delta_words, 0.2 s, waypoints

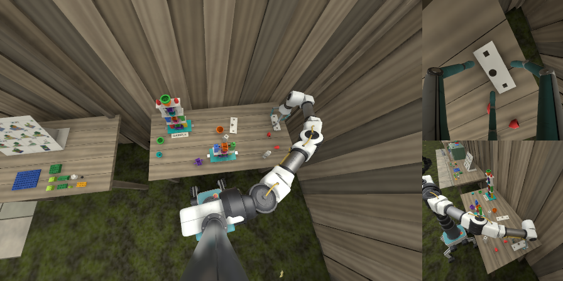R 534 1041 581, 0 100 0, 56 0 -83, 98, tips 0 -56 200, 48 28 200, -48 28 199. Base. Camera 1081, -1 93 36, 100 1 0

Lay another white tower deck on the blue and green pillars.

R up 1 near 1 open 1t500500500i500501500m500500500 B500500500
